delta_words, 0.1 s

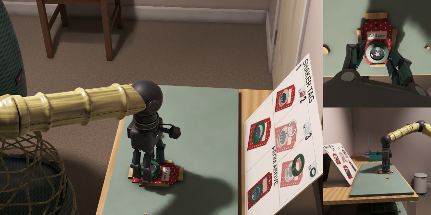R -61 1042 992, 0 100 0, -42 0 -91, 67. Camera 1092, -2 65 76, 100 3 0

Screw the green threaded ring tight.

R near 1 ccw 7 open 6
